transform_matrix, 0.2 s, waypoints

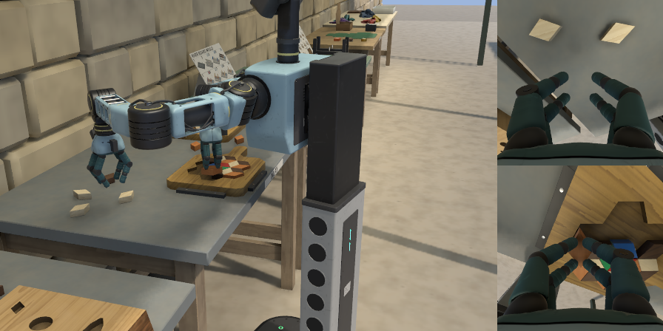R 284 73 79, 0 0 -100, 72 -70 0, 5, tips 19 -11 130, 19 11 130, -19 12 130, -19 -11 130. L 393 390 114, 0 0 -100, -29 -96 0, 32, tips 18 24 132, 19 -24 131, -19 -24 131, -19 23 131. Base. Camera -699 1342 672, 52 -78 -35, -84 -55 -1
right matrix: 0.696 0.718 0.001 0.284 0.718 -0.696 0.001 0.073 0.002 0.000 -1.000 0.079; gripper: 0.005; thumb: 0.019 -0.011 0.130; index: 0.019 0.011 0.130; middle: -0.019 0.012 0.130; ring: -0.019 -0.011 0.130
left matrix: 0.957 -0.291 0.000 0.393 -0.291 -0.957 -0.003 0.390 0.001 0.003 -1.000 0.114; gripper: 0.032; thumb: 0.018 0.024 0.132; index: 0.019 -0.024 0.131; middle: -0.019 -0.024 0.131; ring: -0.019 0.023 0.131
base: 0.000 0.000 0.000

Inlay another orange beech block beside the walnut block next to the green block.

right matrix: 0.708 0.706 0.001 0.284 0.706 -0.708 0.000 0.074 0.001 0.000 -1.000 0.077; gripper: 0.000; thumb: 0.018 -0.001 0.126; index: 0.019 -0.005 0.123; middle: -0.019 -0.003 0.123; ring: -0.019 0.004 0.123
left matrix: 0.957 -0.291 -0.001 0.393 -0.291 -0.957 -0.002 0.391 0.000 0.002 -1.000 0.114; index: 0.019 -0.025 0.131
